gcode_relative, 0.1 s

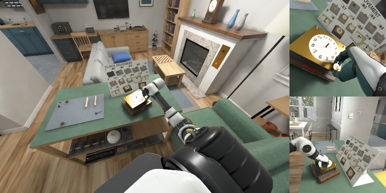R 515 -393 100, -1 0 -100, 100 2 0, 17, tips 14 30 124, 24 62 125, 6 62 126, -10 41 59, -21 40 53. Base. Head -35 46. Camera 57 -53 698, 57 -40 -72, -58 -81 0

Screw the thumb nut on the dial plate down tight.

G91 G1 X0.0 Y0.0 Z0.0 A0.1 B-0.2 C-11.3 S1.9
M100 (little) -0.3 1.1 -1.8
